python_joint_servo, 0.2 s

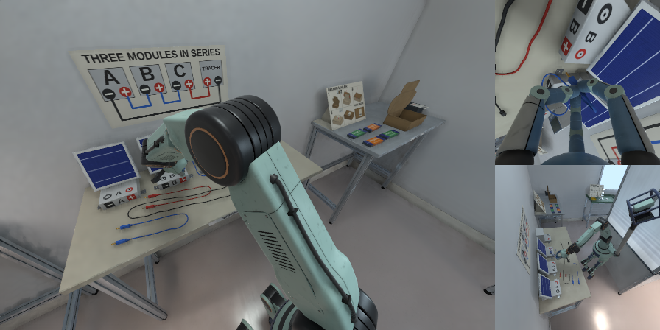R joints -7 21 91 -56 35 69, 637 -43 982, 55 -41 -73, 72 -21 66, 1, tips 0 -4 139, 11 2 143, -10 2 143. Torso joints 183. Base. Camera 38 149 1443, 54 -55 -63, -71 -70 0
arm.servo_j([-0.116, 0.375, 1.594, -0.975, 0.619, 1.197])
arm.gripper.move(0.001)
arm.move_thumb(0.000, -0.004, 0.139)
arm.move_index(0.011, 0.002, 0.143)
arm.move_middle(-0.010, 0.002, 0.143)
torso.move(0.183)
base.move(0.000, 0.000, 0.000)

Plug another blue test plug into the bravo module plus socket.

arm.servo_j([-0.115, 0.455, 1.493, -0.999, 0.614, 1.376])
arm.gripper.move(0.019)
arm.move_thumb(0.000, 0.008, 0.131)
arm.move_index(-0.019, -0.011, 0.118)
arm.move_middle(0.019, -0.011, 0.118)
